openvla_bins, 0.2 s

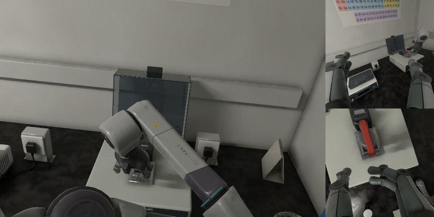R -67 197 857, 14 61 78, 95 14 -28, 44, tips 0 -75 145, 12 -14 125, -12 -14 125. L -604 58 481, 46 -35 81, 83 48 -26, 126, tips 0 75 145, 12 -74 147, -12 -74 147. Camera 813, 8 -86 -51

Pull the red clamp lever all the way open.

128 128 128 128 128 128 88 128 128 128 128 128 128 128 128 128 128 128 128 128 128 128 255 128 128 128 128 128 128 128 128 128
